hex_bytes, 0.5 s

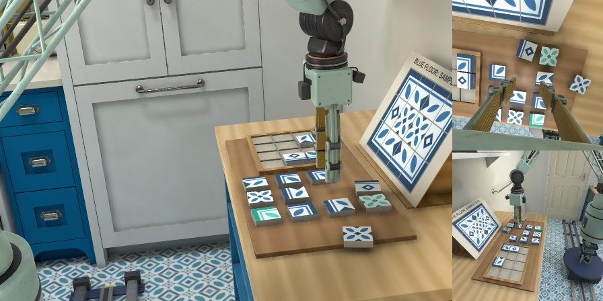R 192 564 1247, 0 100 2, 11 1 -99, 69. Camera 667, -3 38 93, 100 8 0

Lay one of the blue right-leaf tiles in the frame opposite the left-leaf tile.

85FAA99367FA7F77DF9AF
